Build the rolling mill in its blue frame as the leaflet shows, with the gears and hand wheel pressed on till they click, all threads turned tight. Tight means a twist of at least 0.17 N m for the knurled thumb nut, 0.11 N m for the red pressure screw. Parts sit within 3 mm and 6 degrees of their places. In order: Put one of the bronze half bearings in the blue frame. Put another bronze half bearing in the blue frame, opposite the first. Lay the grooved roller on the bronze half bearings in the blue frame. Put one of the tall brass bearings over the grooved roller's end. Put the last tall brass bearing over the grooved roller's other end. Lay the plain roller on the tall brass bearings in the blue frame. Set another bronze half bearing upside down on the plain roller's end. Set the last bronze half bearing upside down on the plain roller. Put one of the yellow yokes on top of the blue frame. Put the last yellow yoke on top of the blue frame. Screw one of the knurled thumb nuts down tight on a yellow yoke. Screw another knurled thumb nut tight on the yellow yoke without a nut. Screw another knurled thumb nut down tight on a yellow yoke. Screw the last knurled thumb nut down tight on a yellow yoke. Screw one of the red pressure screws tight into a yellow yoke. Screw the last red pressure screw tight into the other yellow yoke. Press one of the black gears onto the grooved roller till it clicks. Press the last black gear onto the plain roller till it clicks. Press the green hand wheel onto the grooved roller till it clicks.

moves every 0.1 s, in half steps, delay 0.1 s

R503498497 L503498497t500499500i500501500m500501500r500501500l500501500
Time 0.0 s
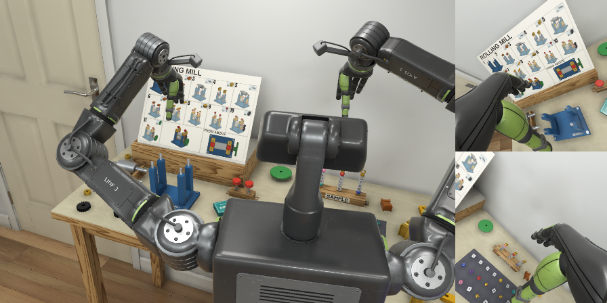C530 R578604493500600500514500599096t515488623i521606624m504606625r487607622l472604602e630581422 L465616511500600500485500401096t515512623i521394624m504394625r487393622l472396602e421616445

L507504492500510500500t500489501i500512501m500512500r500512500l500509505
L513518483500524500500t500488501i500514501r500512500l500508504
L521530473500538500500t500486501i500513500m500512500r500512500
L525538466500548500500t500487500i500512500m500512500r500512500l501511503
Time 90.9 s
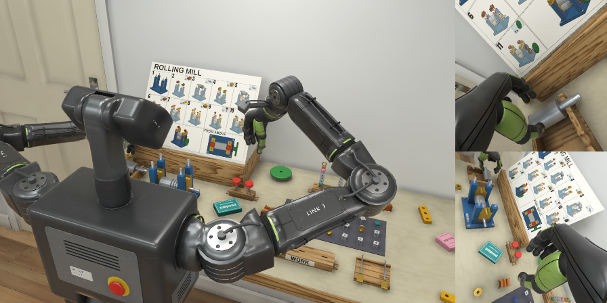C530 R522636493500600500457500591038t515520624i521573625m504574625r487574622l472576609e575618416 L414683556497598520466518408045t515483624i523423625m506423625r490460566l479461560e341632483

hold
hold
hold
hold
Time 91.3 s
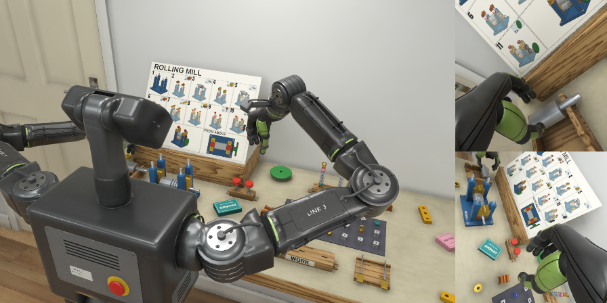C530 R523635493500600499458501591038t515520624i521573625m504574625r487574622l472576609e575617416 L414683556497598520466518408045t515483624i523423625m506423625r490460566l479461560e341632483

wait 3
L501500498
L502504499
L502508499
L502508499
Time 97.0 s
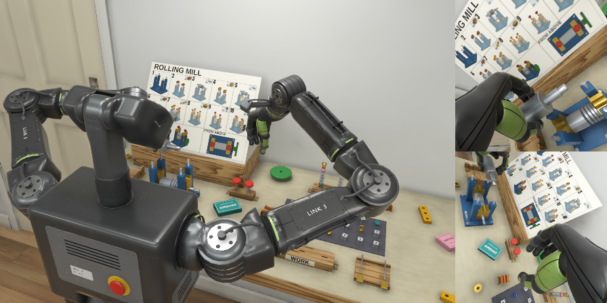C530 R523635493500600499458501591038t515520624i521573625m504574625r487574622l472576609e575617416 L451655526492599507465504407033t515477624i524430625m506429625r490458556l478458551e366613498

L546506457e554490514
L526520476498500501500e533500510
L509526490
L499526496498500499500
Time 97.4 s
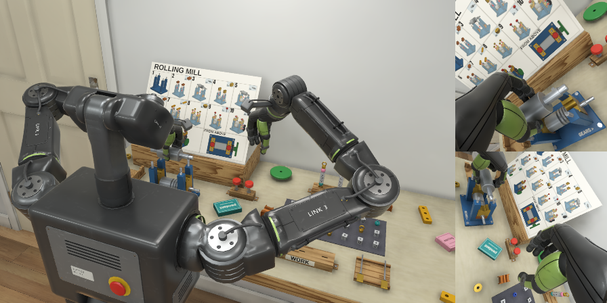C530 R524635493500600499458501591038t515520624i521573625m504574625r487574622l472576609e575617416 L460659518491599504465501406033t515477624i524430625m506429625r490458556l478458551e378610501

L497518497
hold
hold
hold
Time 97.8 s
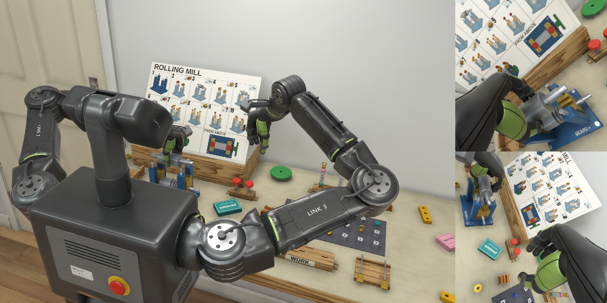C530 R523635493500600499458501591038t515520624i521573625m504574625r487574622l472576609e575617416 L460663518491600504465500406033t515477624i524430625m506429625r490458556l478458551e378612502

hold
hold
L498494499
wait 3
L496502499501498502500t504468489r500499499
L496512499503498505500
L498516499504498507500
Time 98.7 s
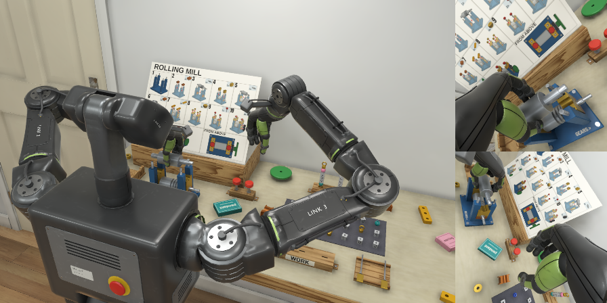C530 R523635493500600499458501591038t515520624i521573625m504574625r487574622l472576609e575617416 L459663518491599504465500406033t515477624i524430625m506429625r490458556l478458551e378613502

L501514498504500507500
L501512498504500507500
L499510498503500509500
hold
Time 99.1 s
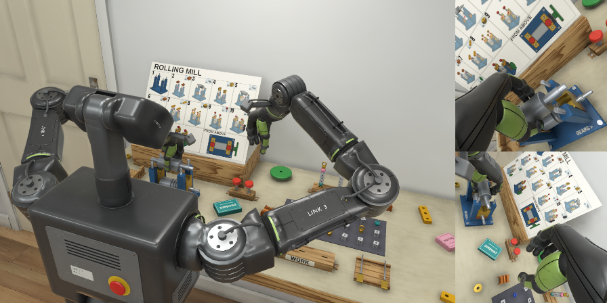C530 R523635493500600499458501591038t515520624i521573625m504574625r487574622l472576609e575617416 L459668519485599506466501406033t516477624i524430625m506429625r490457556l478458551e381614503

hold
L499492498
hold
L499494498502500501500
L501498498501502502500
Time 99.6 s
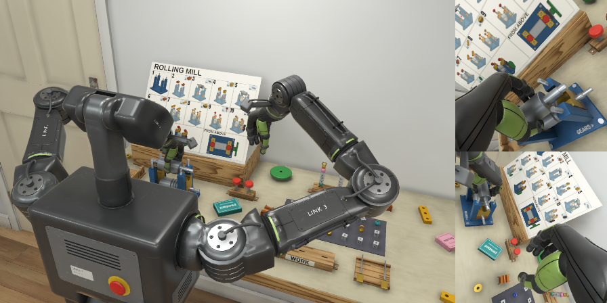C530 R523635493500600499458501591038t515520624i521573625m504574625r487574622l472576609e575617416 L459669519483598507466500406033t516477624i524430625m506429625r490457556l478458551e382614504

L501502496503504503500
L501506496t501468489
L499506496501502502500
L501504496
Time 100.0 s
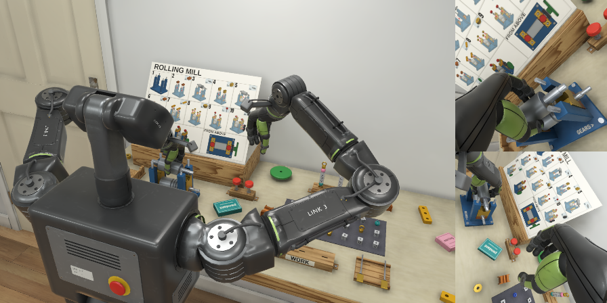C530 R523635493500600499458501591038t515520624i521573625m504574625r487574622l472576609e575617416 L459671519481598509464502407033t516477624i524430625m506429625r490457556l478458551e383614504

L503500497500500500500
L505500497
L503500497499500498500
L499500498499500496500
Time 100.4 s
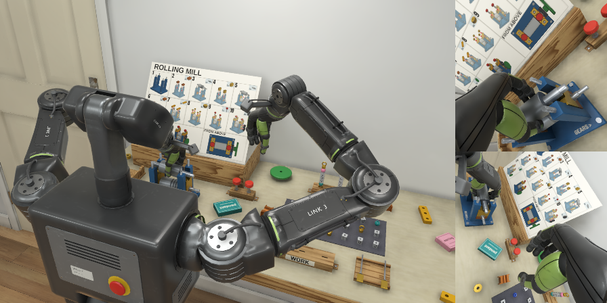C530 R523635493500600499458501591038t515520624i521573625m504574625r487574622l472576609e575617416 L460673518481598509464501407033t515477624i524430625m506429625r490457556l478458551e385615505

L497500497498500493500
L496502499497500491500e480506498
L496502499497500491500
L496502499498500491500
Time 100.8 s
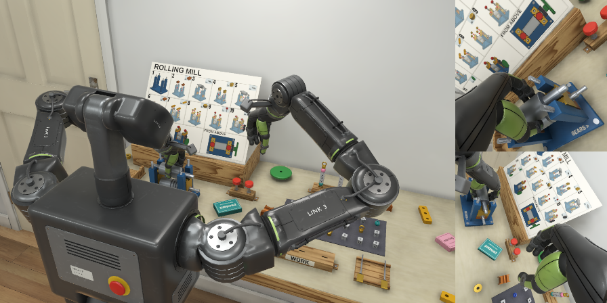C530 R523635493500600499458501591038t515520624i521573625m504574625r487574622l472576609e575617416 L460674518485599507464501407033t515477624i524430625m506429625r490457556l478458551e382617504

L496502499498500493500
L496502499
L496502499
L499500498
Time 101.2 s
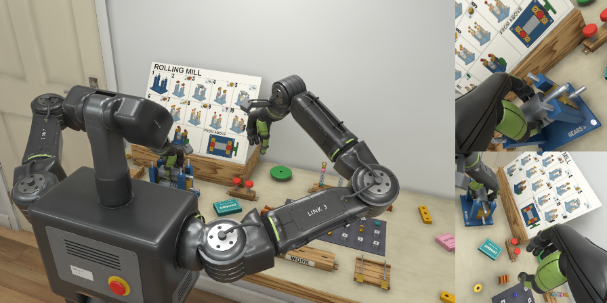C530 R523635493500600499458501591038t515520624i521573625m504574625r487574622l472576609e575617416 L460676519490599505464501407033t515477624i524430625m506429625r490457556l478458551e379619504

hold
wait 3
L499498498t501480495i499510498m500510497
L499496498t500497500i500502500m500502500
Lt500502500i500498500m500498500
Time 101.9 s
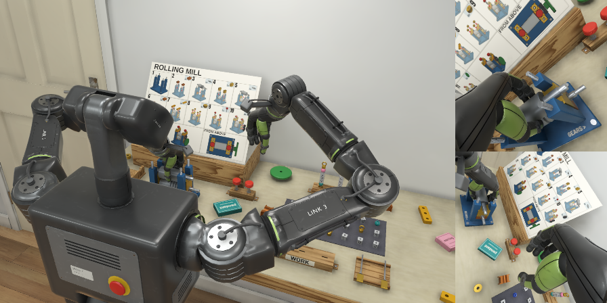C530 R523635493500600499458501591038t515520624i521573625m504574625r487574622l472576609e575617416 L460677519490599505464501407033t515477624i524430625m506429625r490457556l478458551e379619504

Lt500503500i500496500m500496500
Lt500508499i500493499m500493499r500501501l500501501
Lt500508500i500492500m500492500r500501502
Lt500505500i500496500m500497500r500500505l501502505
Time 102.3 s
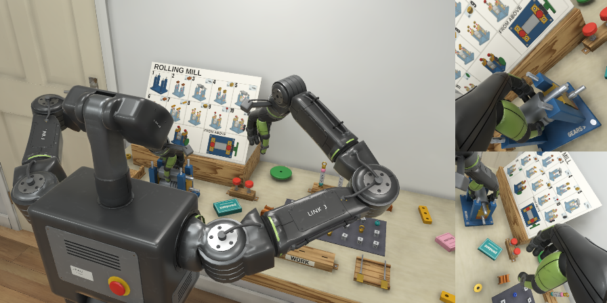C530 R523635493500600499458501591038t515520624i521573625m504574625r487574622l472576609e575617416 L460677519490599505464501407042t515482624i524425625m506424625r490458556l478458551e379619504

Lt500501500r500501504l501501504
Lt500499500i500501500r500501507l501501506
L498496499
L499484498r500501504l500501504
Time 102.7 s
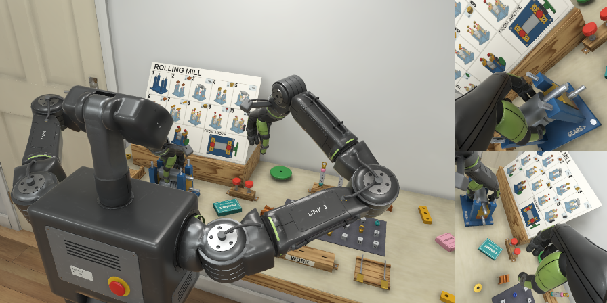C530 R523635493500600499458501591038t515520624i521573625m504574625r487574622l472576609e575617416 L460677519490599505464501407050t515486624i524421625m506421625r490459562l479460556e379619504

L501468496
L503454497
L503444497e496468493
L501440498e497466491
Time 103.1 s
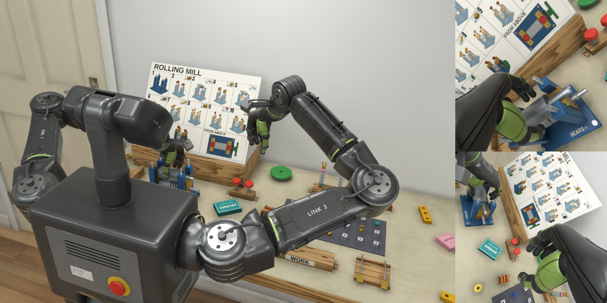C530 R523635493500600499458501591038t515520624i521573625m504574625r487574622l472576609e575617416 L460671518490599505464501407050t515486624i524421626m506421625r490460566l478461560e379617504

L498442499e497472491
L498446499e496478493
L498452499501500498500e496482493
L496470499
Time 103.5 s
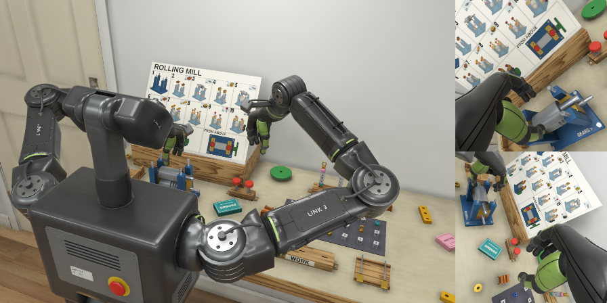C530 R523635493500600499458501591038t515520624i521573625m504574625r487574622l472576609e575617416 L460659518490599505464501407050t515486624i524421626m506421625r490460566l478461560e379610502

hold
L498498499
hold
hold
hold
